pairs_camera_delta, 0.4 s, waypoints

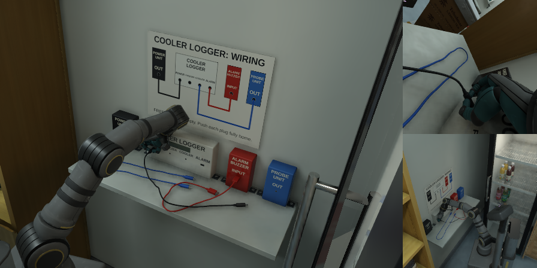R -176 62 1259, 2 70 72, -93 -24 26, 1, tips 17 29 90, 16 47 91, 6 38 53. Base. Camera 746, 7 -86 -51

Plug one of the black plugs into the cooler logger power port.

position x=+4 y=-4 z=+7 rotation rx=+0.2 ry=-0.4 rz=-0.4 grip=-1 thumb thumb_x=+1 thumb_y=+20 thumb_z=-12 index index_x=+4 index_y=-19 index_z=-15 middle middle_x=+0 middle_y=+0 middle_z=+0 | base forward=+0 left=+0 turn_left=+0.0
